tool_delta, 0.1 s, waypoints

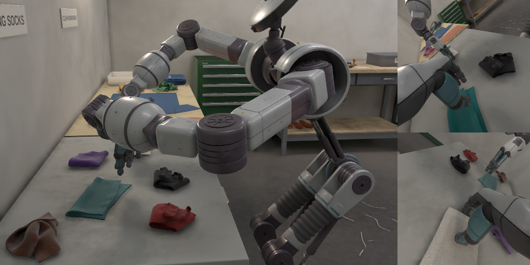R -271 571 1545, 0 100 6, 12 6 -99, 71, tips 21 13 153, 30 104 154, 5 104 154. L -257 502 1200, 1 100 0, -12 0 -99, 45, tips 21 -26 153, 30 -90 155, 6 -91 155. Base. Camera 1394, 0 30 95, 100 -1 0

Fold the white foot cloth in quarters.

R500497501500500500497t501501500i500499500m500499500 L500500500500500500501t500500500 B500500500
